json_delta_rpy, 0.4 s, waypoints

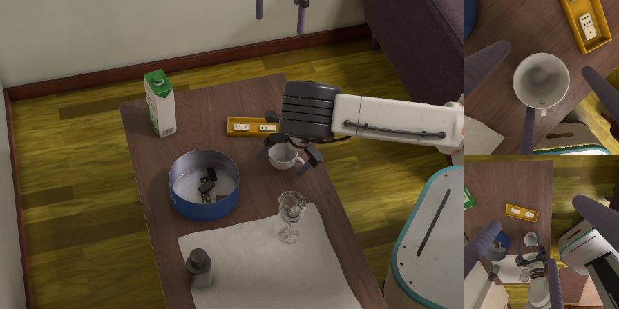R 701 -73 320, 0 0 -100, 0 -100 0, 116. L 590 124 48, 39 -12 -91, 20 -96 21, 115. Camera 63 1323 1581, 32 -56 -76, -87 -49 0

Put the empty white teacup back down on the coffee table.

{"right": {"position": {"x": -0.3, "y": -0.1, "z": 0.3}, "rotation": {"roll": 0.1, "pitch": -0.1, "yaw": 0.0}}, "left": {"position": {"x": -22.7, "y": 6.7, "z": 79.4}, "rotation": {"roll": 0.1, "pitch": 0.0, "yaw": 0.0}}}
